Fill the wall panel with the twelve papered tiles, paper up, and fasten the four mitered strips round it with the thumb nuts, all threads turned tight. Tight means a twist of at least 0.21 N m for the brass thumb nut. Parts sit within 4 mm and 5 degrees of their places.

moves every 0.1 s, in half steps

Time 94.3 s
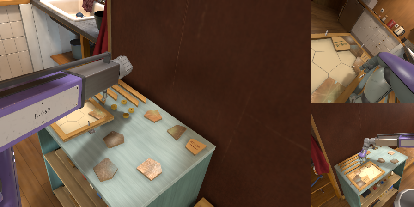C536 R454658472491599505413490547059t515512622i524585623m506586623r491531577l482532569e473605437

R622500459498506495500m500502500
R622498459498508495500r500501501
R620498458498508495500
R620498458497506497500
R620498460497506497500
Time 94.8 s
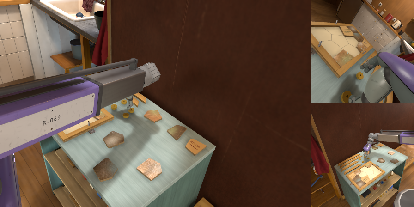C536 R484658462494600504415493553068t515506622i524589623m506589623r491532578l481533570e497605428

R621498461497508497500
R620498460498508495500
R620498460498506495500
R620498460498506495500
R620498458497508497500
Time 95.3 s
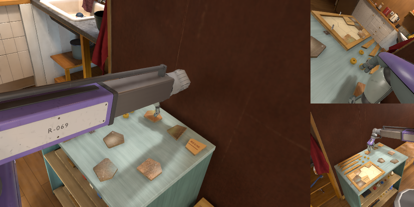C536 R515658452497600502419496558068t515506622i524589623m506589623r491532578l481533570e522604420

R618498459497508497500
R612498461497506497500
R607502463497506497500
R590514469497506497500
R569526475
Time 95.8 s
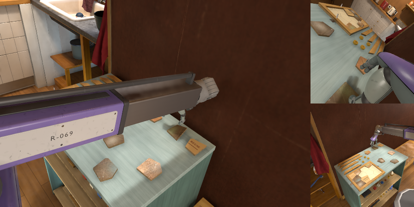C536 R541660444499600500422499562068t515506622i524589623m506589623r491532578l481533570e545605413

R542534483499502497500
R522534490
R507522494
R502506496
hold
hold
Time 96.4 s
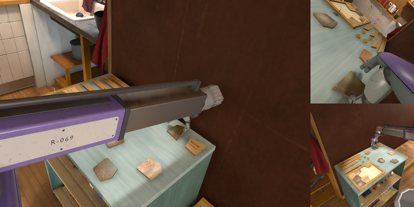C536 R545666442500600500422500563068t515506622i524589623m506589623r491532578l481533570e550611412

hold
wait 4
R499520497
R499544497
R499546497
R499528497
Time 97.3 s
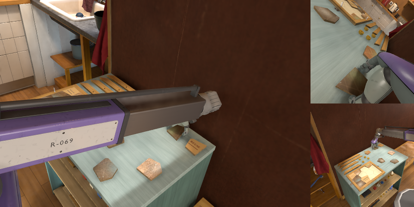C536 R545673442500600500422500563068t515506622i524589623m506589623r491532578l481533570e551616412

R499512497
hold
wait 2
Rt500504500i500498500m500496500
R499498497t500506500i500497500m500495500
Ri500496500m500495500
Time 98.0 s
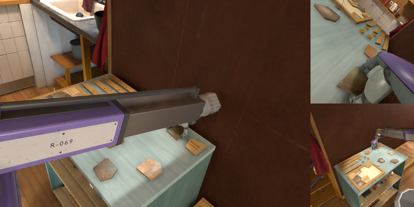C536 R545675442500600500422500563062t515509622i524587623m506585623r491532578l481533570e550618412

Ri500495500m500495500
Ri500495500m500495500
Ri500495500m500495500
Rt500498500i500499500m500495500
Ri500501500m500495500
Rt500505499i500497500m500499499r500499499l501500499
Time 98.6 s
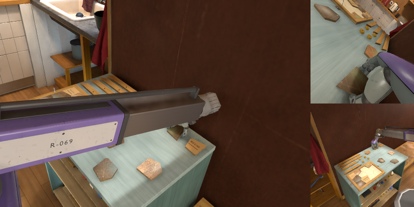C536 R545675442500600500422500563057t515508622i524583623m506579623r491532578l481533570e550618412

Rt500507499r500499496l501499497
Rt500508499i500496500l501499496
Rt500505500m500497500r500499496l501499496
Rt500503500i499495500m500496500r500499496l501499497
Rr500499496l501500498
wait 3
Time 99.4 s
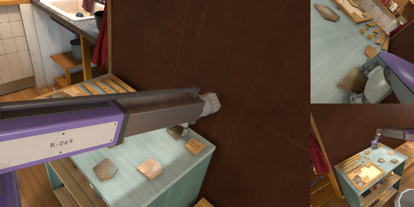C536 R545675442500600500422500563055t516511622i523583623m506580623r492530572l482531564e550618412

hold
R501500498
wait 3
R499476497t499504499i500496500r500500498l501500500
R494450498501502498500
R470426498501510498500
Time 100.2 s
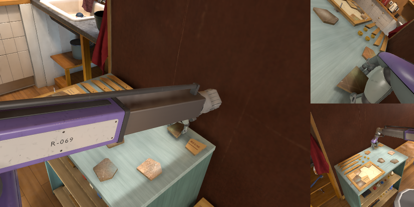C536 R545669442501600500423501564055t515511622i524583623m506580623r492530571l483531564e550614412

R441420501501522498500
R408436502498534499500
R387462504498544499500
R374484505498550499500
R369494505499552497500
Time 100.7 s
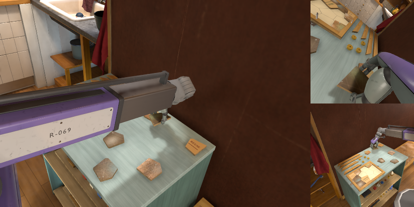C536 R520658444501600498449503586055t515511622i524583623m506580623r492530571l483531564e523603406

R370498503496550498500
R372498504496550498500
R371496506498550499500
R369496505498552499500
R371498507497552501500
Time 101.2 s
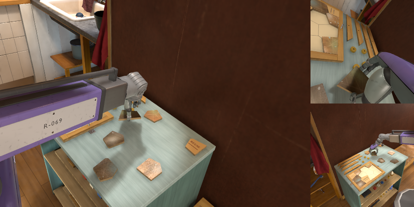C536 R488658445501600494490506599055t515511622i524583623m506580623r492530571l483531564e484601400

R373498511497552501500
R373498513497550501500
R373498513497550501500
R371498512497550501500
R373498511499550502500
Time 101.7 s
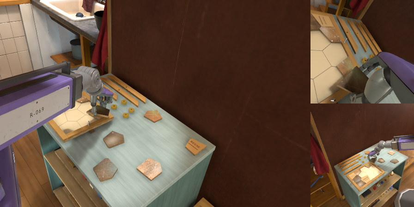C536 R456658448498600491532509594055t515511622i524583623m506580623r492530571l483531564e449600401

R371498507498552504500
R375498503497550503500
R379498498497550503500
R389498494498546504500
R405500494498540504500
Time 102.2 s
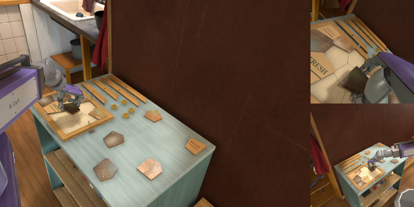C536 R426658448493599491567511573055t515511622i524583623m506580623r492530571l483531564e418599405

R419504496498534504500
R444514500498524504500
R465522500498514504500
R483518499499506502500
hold
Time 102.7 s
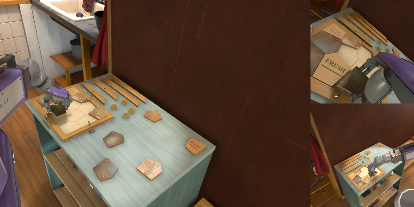C536 R414662448490599492577513562055t515511622i524583623m506580623r492530571l483531564e405602408

R501500498
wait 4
R503498499
hold
R502498501
hold
hold
hold
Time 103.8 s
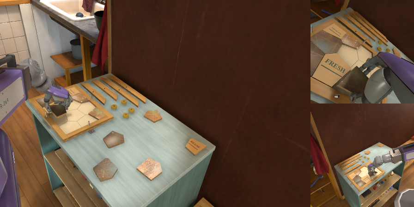C536 R415662449490599492577513562055t515511622i524583623m506580623r492530571l483531564e405602408

R503526499500502500500
R503550499
R502550501500502500500
R500532500
R500512500
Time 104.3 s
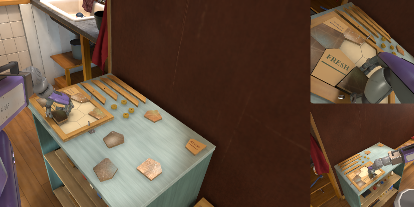C536 R415671449490599492578513561055t515511622i524583623m506580623r492530571l483531564e405609409

R498504499t501504499
hold
R500498500
hold
hold
